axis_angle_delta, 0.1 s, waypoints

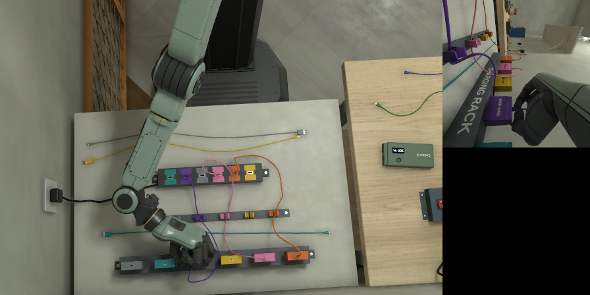R 739 -112 955, 85 18 -50, 0 94 34, 0, tips 18 50 126, 25 66 131, 8 54 75, -14 52 68. Base. Camera 686 -52 2269, -20 1 -98, 5 100 0

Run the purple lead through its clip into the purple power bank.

position: -0.2 0.1 -0.6; rotation: 0.43 0.25 -0.87 0.2; thumb: 0.6 1.1 -0.5; index: 0.2 -1.6 -0.9; middle: 0.0 0.0 0.0; ring: 0.0 -0.1 0.0
base: 0.0 0.0 0.0
